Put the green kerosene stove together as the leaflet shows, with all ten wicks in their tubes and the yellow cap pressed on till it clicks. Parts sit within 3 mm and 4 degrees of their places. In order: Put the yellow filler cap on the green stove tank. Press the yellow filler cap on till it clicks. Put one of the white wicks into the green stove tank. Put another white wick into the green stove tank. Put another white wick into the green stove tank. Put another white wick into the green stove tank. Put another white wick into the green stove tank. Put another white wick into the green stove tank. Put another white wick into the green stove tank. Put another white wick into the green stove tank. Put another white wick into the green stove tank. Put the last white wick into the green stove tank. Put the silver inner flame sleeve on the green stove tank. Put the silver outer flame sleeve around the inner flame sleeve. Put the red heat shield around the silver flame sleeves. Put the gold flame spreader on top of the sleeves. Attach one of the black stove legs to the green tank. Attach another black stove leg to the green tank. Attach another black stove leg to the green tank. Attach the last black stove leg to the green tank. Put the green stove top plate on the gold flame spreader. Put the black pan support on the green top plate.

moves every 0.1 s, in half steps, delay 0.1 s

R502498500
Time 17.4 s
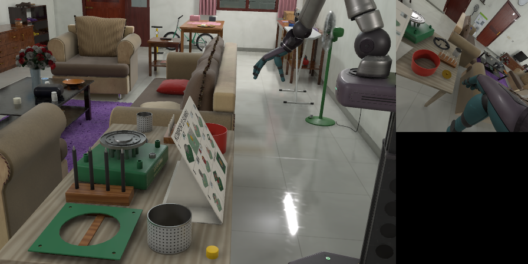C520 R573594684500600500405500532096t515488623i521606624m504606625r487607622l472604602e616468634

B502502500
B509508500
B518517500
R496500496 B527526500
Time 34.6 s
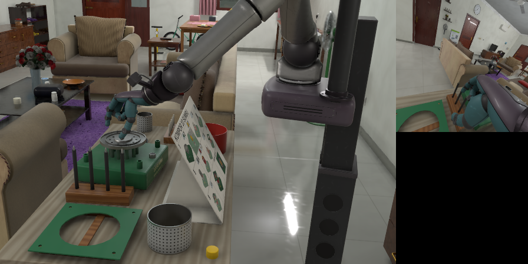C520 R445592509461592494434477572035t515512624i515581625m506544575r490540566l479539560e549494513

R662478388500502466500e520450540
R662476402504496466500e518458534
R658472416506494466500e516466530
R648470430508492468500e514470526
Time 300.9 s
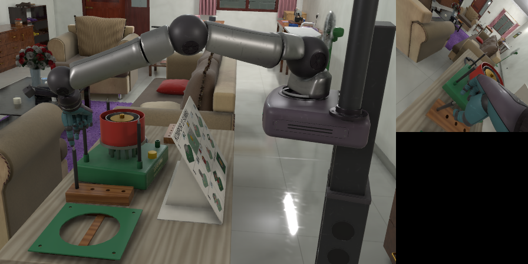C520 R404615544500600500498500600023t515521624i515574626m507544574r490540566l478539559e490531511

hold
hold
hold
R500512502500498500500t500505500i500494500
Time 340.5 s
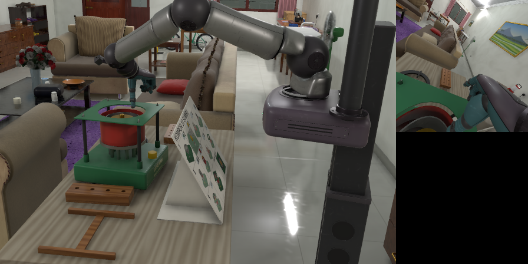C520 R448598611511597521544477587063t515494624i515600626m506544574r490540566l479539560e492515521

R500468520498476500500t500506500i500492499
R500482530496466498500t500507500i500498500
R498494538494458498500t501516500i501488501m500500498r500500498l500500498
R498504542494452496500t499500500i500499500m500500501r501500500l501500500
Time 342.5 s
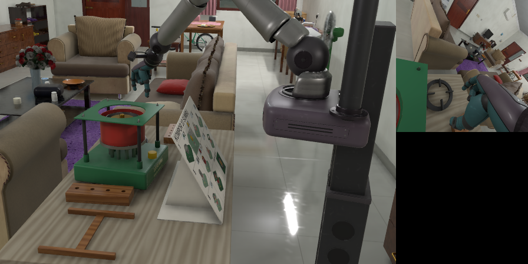C520 R442601640500600509433493574047t515504624i515589625m506544574r490540566l478539560e512493571

R494506548494448500500
R494514548494450500500
R494528548492450500500
R496556548492452500500
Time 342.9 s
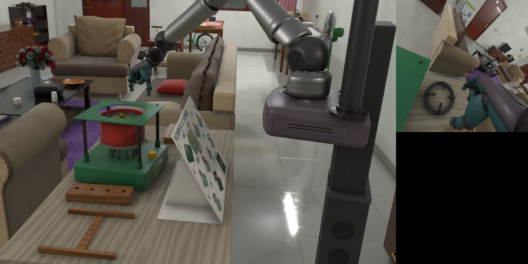C520 R441603648500600506413497550047t515504624i515589625m506544574r490540566l478539560e531503601

R496586544492452500500
R498614538494460500500
R500634528496468500500
R502644518498478500500
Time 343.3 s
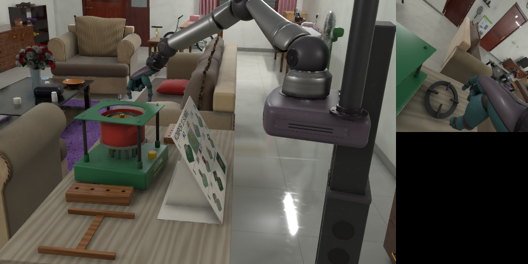C520 R439616655500600501404499528047t515504624i515589625m506544574r490540566l478539560e537526615

R502648510498484500500e488648514
R500644504e484642502
R502636500
R502610498
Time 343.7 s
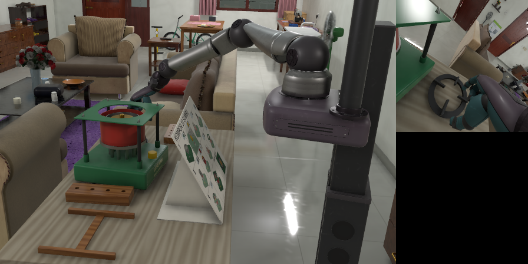C520 R439638657500600500402500520047t515504624i515589625m506544574r490540566l478539560e535548616

R502580498
R502546498502500500500
R502524498
hold
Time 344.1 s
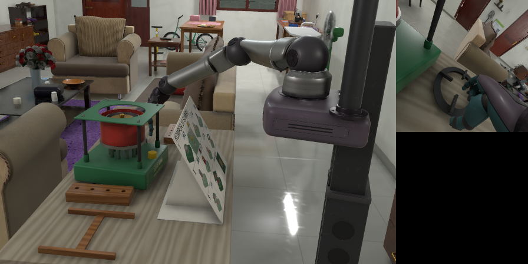C520 R439651657500600500402500519047t515504624i515589625m506544574r490540566l478539560e533557615

hold
hold
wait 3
R500496494
hold
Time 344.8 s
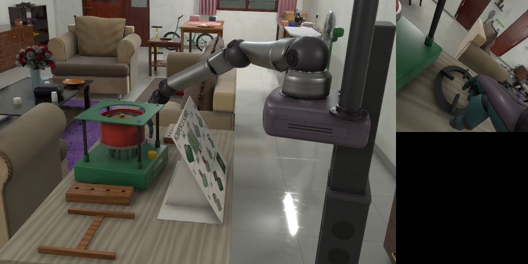C520 R439652657500600500402500519047t515504624i515589625m506544574r490540566l478539560e533558614

hold
hold
hold
R500508496t500505500i500494500
R500520494
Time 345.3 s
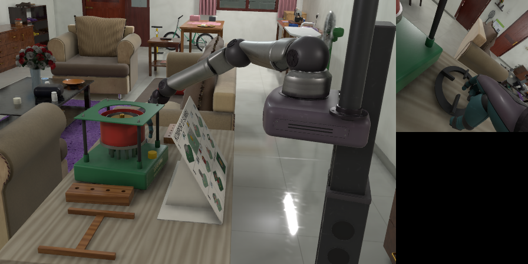C520 R439652657500600500402500519047t515504624i515589625m506544574r490540566l478539560e533557614

R500528494i500494500
R500530496t500504500i500495500
R502522498t500504500i500495500
Ri500495500
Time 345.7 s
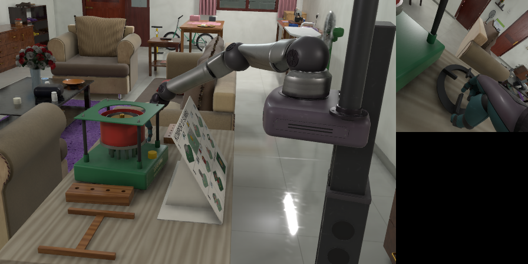C520 R439656656500600500402500519036t515511624i515580625m506544574r490540566l478539560e532561613

Rt500503500i500495500
Rt500504500i499500500
Rt500504500i500501500
Rt500499500i500499500
Rt501510499i502487499m500500498r500500499l501500499
Rt502523496i503476495m500500497r500500497l501500497
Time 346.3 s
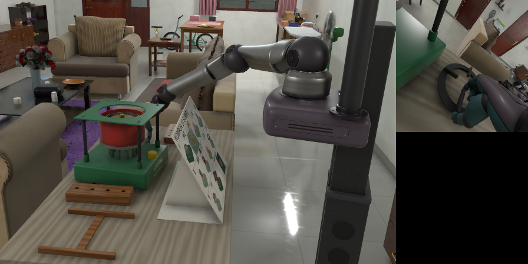C520 R439657656500600500402500519032t515514624i515579625m506544574r490540566l478539560e532562613

Rt502532492i504468491m500500497
Rm500500497r500500497l501500497
Rt502532492i503468491m500500497r500500497l500500498
Rm500500497l500500498
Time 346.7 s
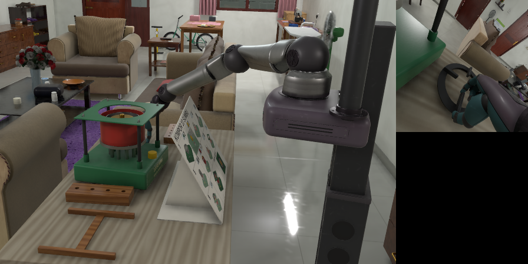C520 R439657656500600500402500519029t515516624i516576625m506544570r490540562l479539556e532562613

Rm500500497r500500497l500500498
hold
R500494498m500500497r500501497l500501498
R500478498
R500456498t503533491m500500497r500501498l500501498
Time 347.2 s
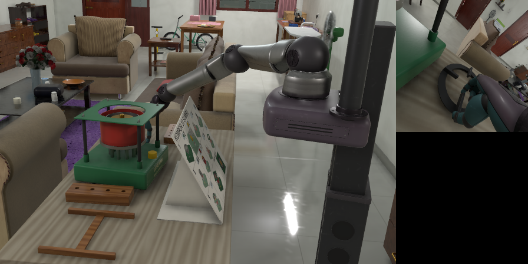C520 R439657656500600500402500519029t515516624i514576625m506544566r490540558l479540553e532562613

R500420500
R500388498t503532491m500501498r499501499l500501499
R500358496500502502500
R498344492500504502500
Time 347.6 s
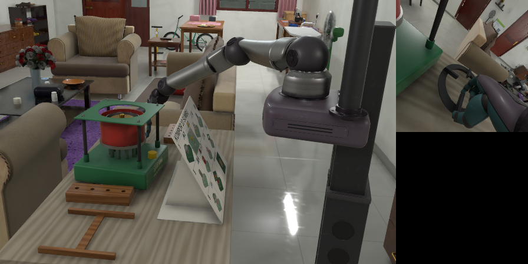C520 R439648656500600500402500519029t515517624i514577626m506544564r490541557l478541552e533554615

R496338488500508502500t502531492i505467490r500501499
R494338484500510502500
R490338476500514502500e508374480
R486340470500518502500e500372466
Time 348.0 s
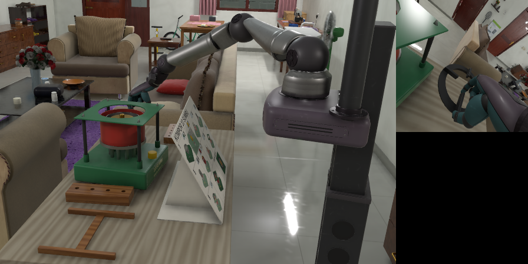C520 R438625655500600501402500522029t515517624i515577626m506545563r490542556l478541551e536533615

R478346460500526502500e484370448
R470356448500534502500e466370430
R464384440500542502500
R462412438500544502500
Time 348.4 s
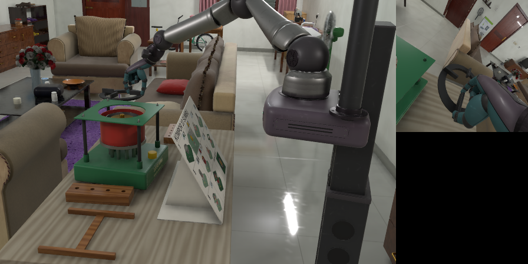C520 R434599649500600500407500536029t515517624i515577626m506545563r490542556l478541551e533508605

R468444448500538502500
R474466460500530502500
R480482464502526502500
R480490462502528502500
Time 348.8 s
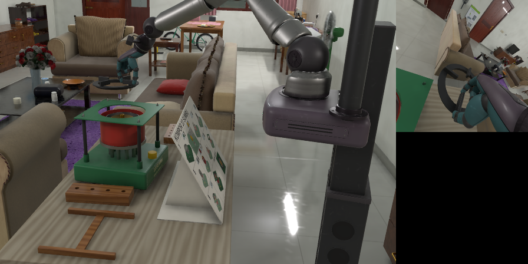C520 R429591641500600500416500554029t515517624i515577626m506545563r490542556l478541551e525499594

R474490448502536502500
R472490434502544502500
R472488422502548502500
R476488416504552502500
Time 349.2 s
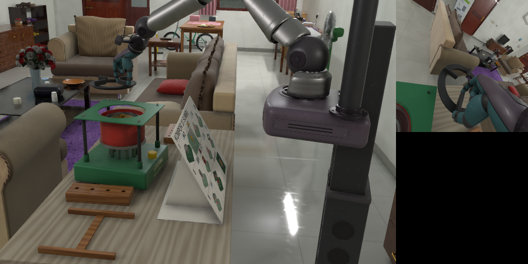C520 R426590635499600500425500567029t515517624i515577626m506545563r490542556l478541551e519495584

R482486412504554502500
R488488408504556502500
R494486404502556502500e458496392
R500488400502556502500
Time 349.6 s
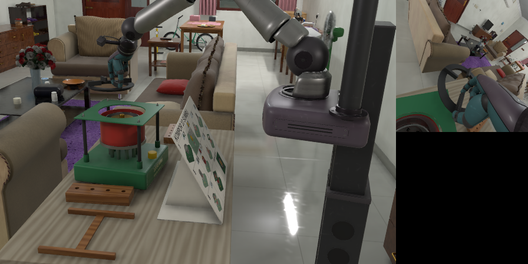C520 R423589621499600501447499585029t515517624i515577626m506545563r490542556l478541551e509493565

R508488396502554502500
R514490392504554500500
R520490390504554500500
R522490388502556500500
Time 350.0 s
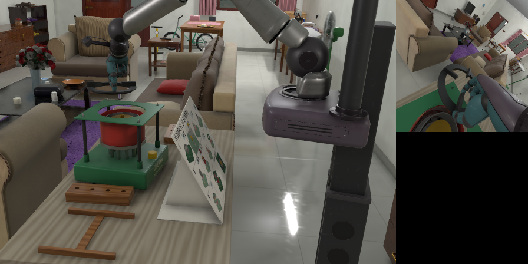C520 R423588603499600502477498597029t515517624i515577626m506545563r490542556l478541551e504492546

R524490388502556500500
R524492390502554500500
R524492402502548500500
R520498416502538500500
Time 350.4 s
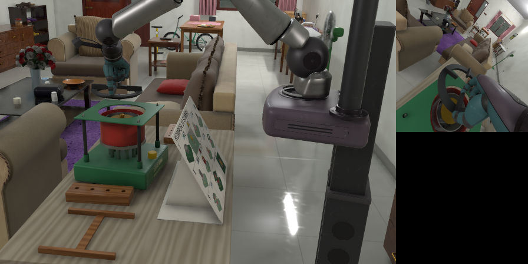C520 R427587586499600503506497600029t515517624i515577626m506545563r490542556l478541551e503493534

R516514444502528500500
R510534466
R506546484
R504546494
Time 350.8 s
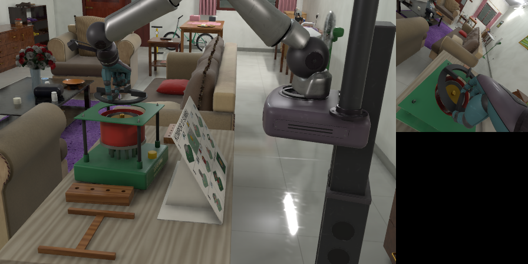C520 R429589577499600503520497598029t515517624i515577626m506545563r490542556l478541551e502495530

R504534498
hold
hold
Rt504531492r500501499
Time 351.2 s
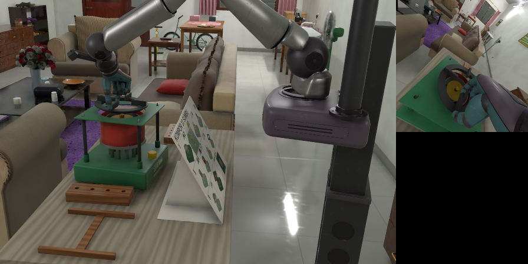C520 R429595576500600503521497598029t515517624i515577626m506545563r490542556l478541551e500498530

hold
hold
hold
hold
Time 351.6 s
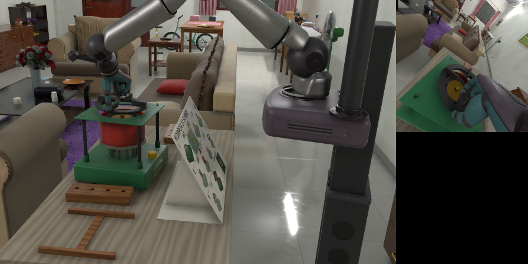C520 R429596576500600503521497598029t516517624i515577626m506545563r490543556l478542551e500498530

R504496502
R506496504
R506496506e498502510
Re498502510
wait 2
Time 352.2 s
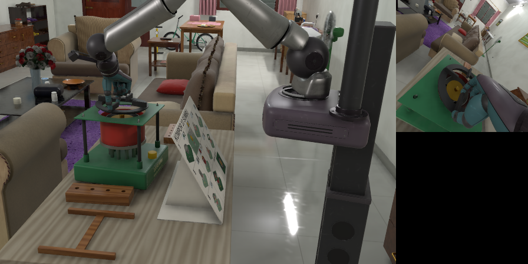C520 R429596577500600503521497598029t516517624i515577626m506545563r490543556l478542551e500498531

Rt501531492
hold
R502496500502500498500
R502500502
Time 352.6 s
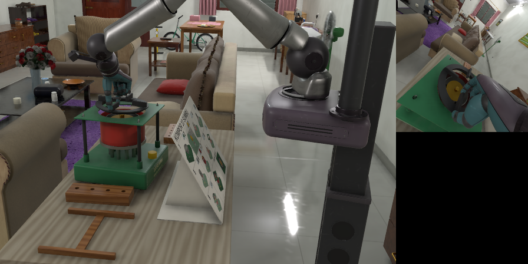C520 R429596577500600503521497598029t516517624i515577626m506545563r490543556l478542551e500498531

R500504502502500494500
R500510502502498494500
R500512502500498492500
R502514502
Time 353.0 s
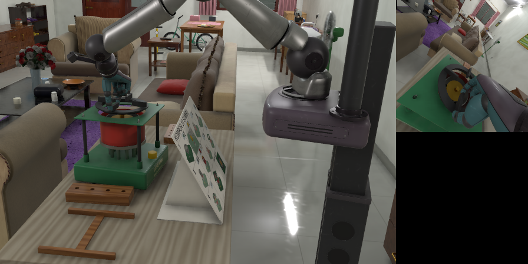C520 R429596577502600503521496598029t515517624i515577626m506545563r490543556l478542551e499499531

R502514504
R502516502502498498500
R502516502
R502510502
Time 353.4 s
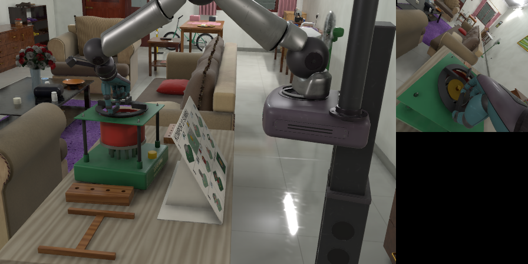C520 R429600577504600503520496598029t515517624i515577626m506545563r490543556l478542551e497502531

hold
hold
hold
hold
R504498500500500500500t501518497i502481496
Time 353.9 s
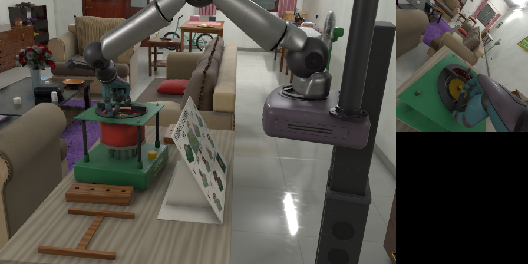C520 R429601577504600503519496598029t515517624i515577626m506545563r490543556l478542551e497502531

Rt500502500i500498500
Rt500498500i500502500
Rt500496500i500504500
Rt500491500i500508500m500499502r500499502l500500501
Ri500508500m500499506r500498504
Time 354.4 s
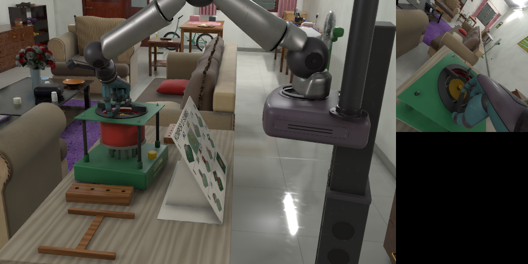C520 R429601577504600503519496598035t515513624i515581626m506545563r490543556l478542551e497502531

Rt500496500i500504500m500498507r500497505l501498505
Rm500499507r500499506l500499503
Rt500501500i500498500m500500505l501497504
Rm500501504r500500504l501498503
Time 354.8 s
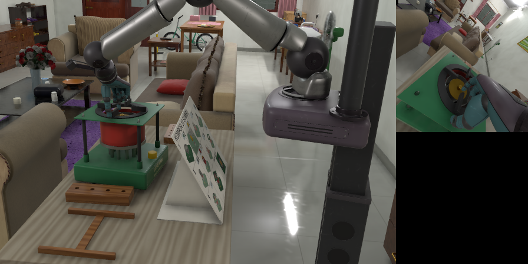C520 R429601577505600503519496598042t515507624i515586626m506543571r490540562l478540555e497502531

R504492502t500501500r500500502l501499503
R504474502r500500502
R502450502
R502420502l500501501
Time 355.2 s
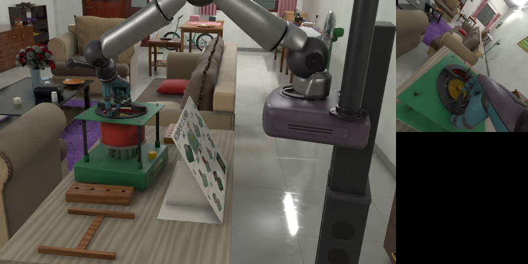C520 R429598577505600503519496598041t515508624i515585626m506544574r490541565l479539559e498501531

R502398502
R504386502
R504390500
R504408500
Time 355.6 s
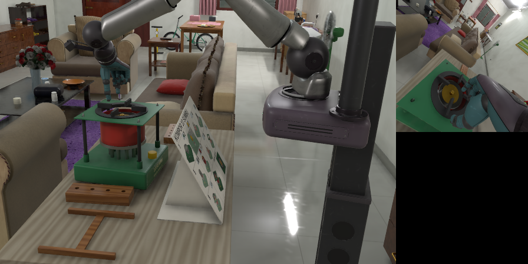C520 R429582577504600503519496598041t515508624i515585626m506544574r490541566l479539559e503494531

R502434500
R502460502
hold
hold
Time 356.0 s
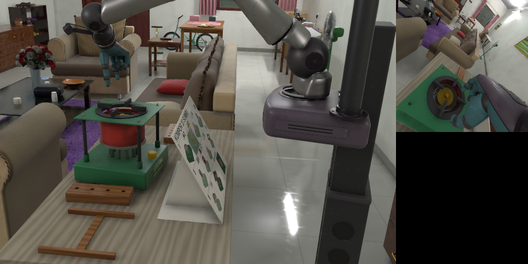C520 R429574577505600503519496598041t515508624i515585626m506544574r490541566l479539559e505491532

hold
hold
hold
hold
